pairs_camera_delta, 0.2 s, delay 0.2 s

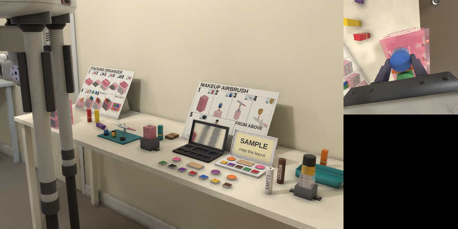R -610 -98 1861, 1 96 26, -62 21 -75, 49. Base. Camera 1364, 1 -96 -27

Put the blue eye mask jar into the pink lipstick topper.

position x=+0 y=+0 z=+0 grip=+13 | base forward=+0 left=+0 turn_left=+0.0
